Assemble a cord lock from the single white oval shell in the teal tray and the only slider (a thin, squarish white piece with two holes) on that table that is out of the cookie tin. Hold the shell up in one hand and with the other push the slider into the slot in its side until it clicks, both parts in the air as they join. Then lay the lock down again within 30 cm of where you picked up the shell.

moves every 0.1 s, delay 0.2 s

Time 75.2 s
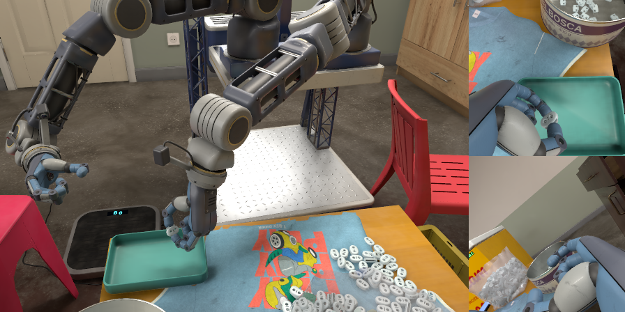C532 R433589374596500471471500404023t514515591i514564591m505537562r491534555e440537453 L470613370433572518454440566006t515474590i516450591m506462553r492463547e539547443

L500504501489512489500
L499505502489512489500
L499506502489512490500
L500507501489511490500
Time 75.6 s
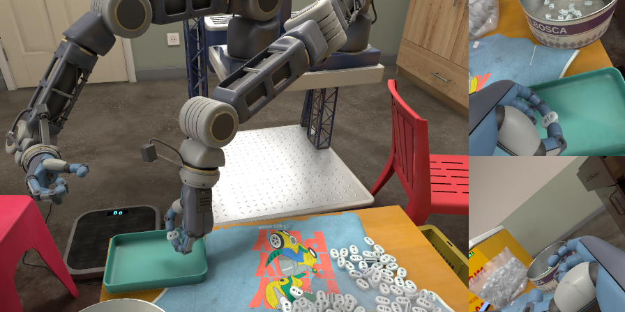C532 R433589374596500471471500404023t514515591i514564591m505537562r491534555e440537453 L470616370449584517460460582006t515474590i516450591m506462553r492463547e537546444

L500507501489511490500
L499506501489512490500
L499507501489512490500
L499508501489512490500
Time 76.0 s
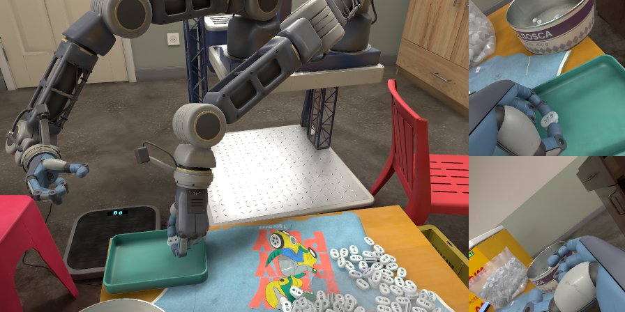C532 R433589374596500471471500404023t514515591i514564591m505537562r491534555e440537453 L470620370465593510471479593006t515474590i516450591m506462553r492463547e536545445

L500508501490511490500
L500509502492509492500
L500510501494507494500
L500509501
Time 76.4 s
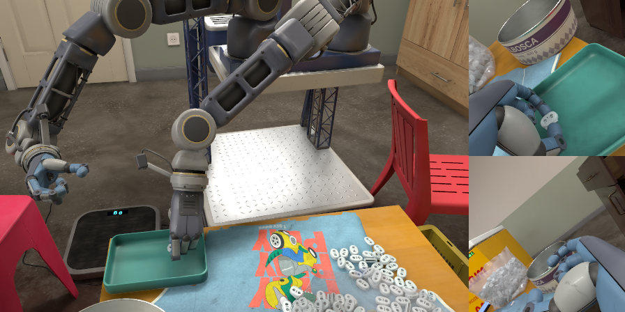C532 R433589374596500471471500404023t514515591i514564591m505537562r491534555e440537453 L470624370480598500485497599006t515474590i516450591m506462553r492463547e534545446

L500505501498501499500
L500501500499500500500
hold
L501499501
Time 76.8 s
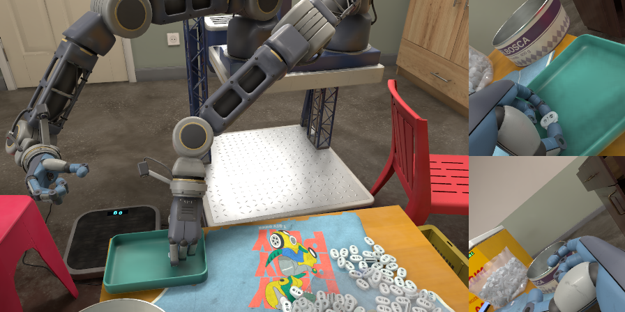C532 R433589374596500471471500404023t514515591i514564591m505537562r491534555e440537453 L470627370483598498488500599006t515474590i516450591m506462553r492463547e532548447

hold
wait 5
R501498501
hold
hold
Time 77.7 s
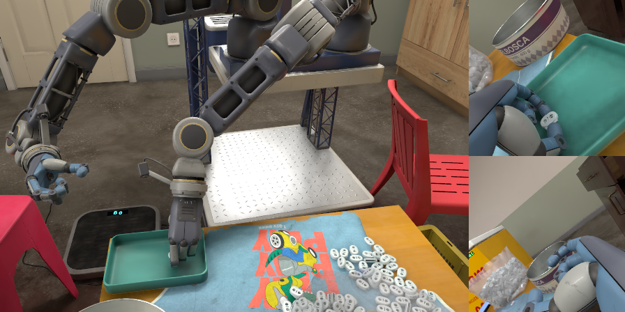C532 R433589374596500471471500404023t514515591i514564591m505537562r491534555e440537453 L470627370483598498488500599006t515474590i516450591m506462553r492463547e532547447

hold
L500500501
hold
L500500501
hold
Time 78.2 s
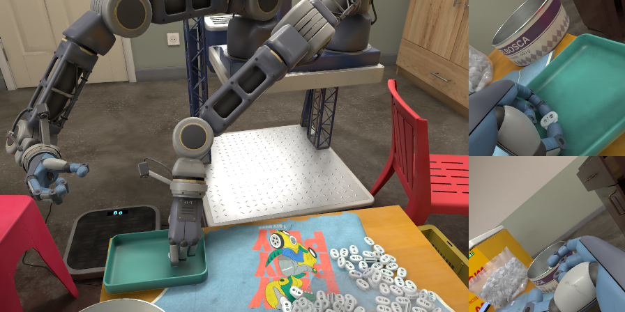C532 R433589374596500471471500404023t514515591i514564591m505537562r491534555e440537453 L470628370483598498488500599006t515474590i516450591m506462553r492463547e532548447

hold
hold
Lt500496499i500504498
Lt500501500i500501500
Lt500502500i500498500
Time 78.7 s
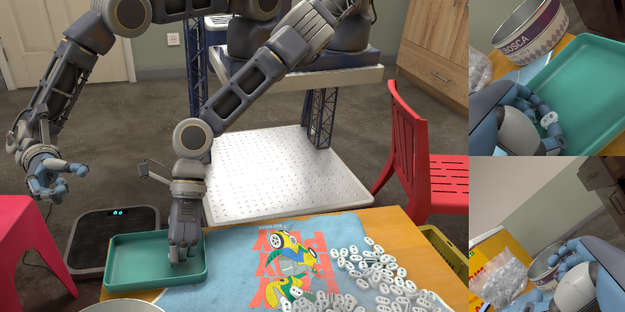C532 R433589374596500471471500404023t514515591i514564591m505537562r491534555e440537453 L470628370483598498488500599006t515474590i516450591m506462553r492463547e532548447

Lt500504500i500496500
Lt499509500i499488500m500501502r500501502
Lt498513500i498485500m500501505r500502505
Lt498508500i497485499m500502506r500502506
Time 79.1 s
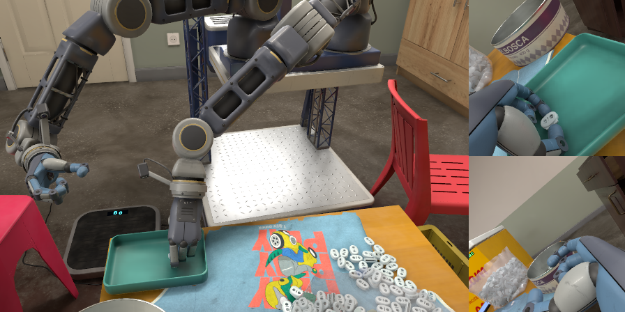C532 R433589374596500471471500404023t514515591i514564591m505537562r491534555e440537453 L470628370483598498488500599010t515477590i515447591m506462553r492463547e532548447

Lt499503500i498489499m500501506r500502506
Li498493499m500500504r500501504
Lt500499500i500503500
Lt500495500i501510500m500499499r500500499
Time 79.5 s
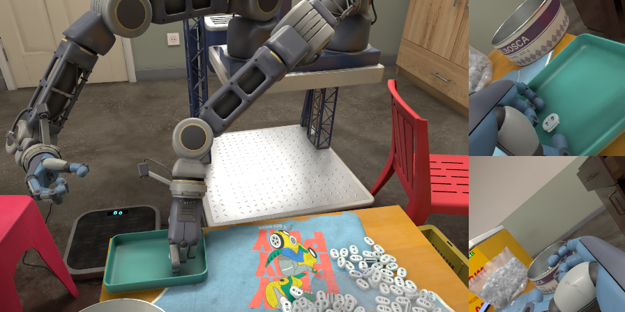C532 R433589374596500471471500404023t514515591i514564591m505537562r491534555e440537453 L470628370483598498488500599027t514487590i513431590m506464560r492466553e532548447

Lt500492499i502514499m500500497r500500497
Lt500492499i501511498
Lt500503500i499497501m499500503r500500502
L501497500t500507501i499493502
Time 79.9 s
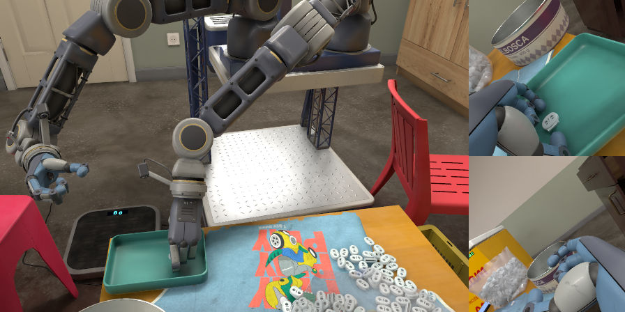C532 R433589374596500471471500404023t514515591i514564591m505537562r491534555e440537453 L470628370483598498488500599017t514481590i514440590m506463559r492466552e532548447

L501496500
L500491501m500500501
L500484501t500501500
L503474502
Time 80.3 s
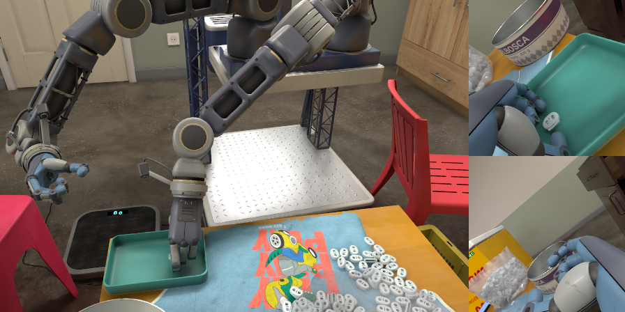C532 R433589374596500471471500404023t514515591i514564591m505537562r491534555e440537453 L470628370483598498488500599023t514485590i513436591m505463562r492466555e532548447

L507466506
L513463511
R501499500 L518464517e521449495
L520470517e519454499
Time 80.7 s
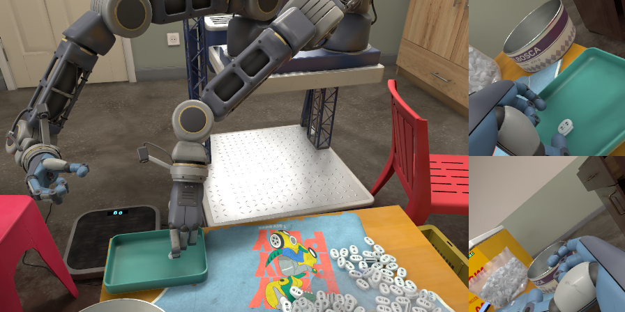C532 R433589374596500471471500404023t514515591i514564591m505537562r491534555e440537453 L472616371483598498488500599024t514486590i513435591m505463562r492466555e538531444

L516478514
L511488510
hold
L501498502
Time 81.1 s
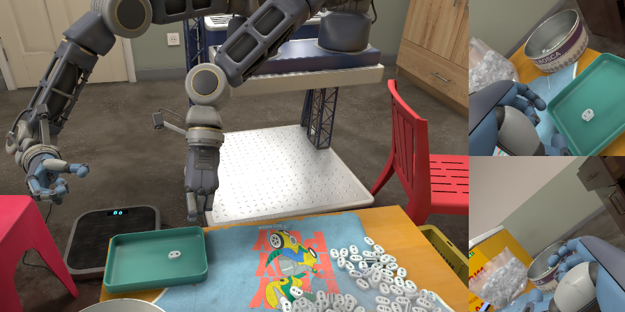C532 R433589374596500471471500404023t514515591i514564591m505537562r491534555e440537453 L479605378483598497488500599024t514486590i513435591m505463562r492466555e545516444

hold
hold
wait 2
L499499500
hold
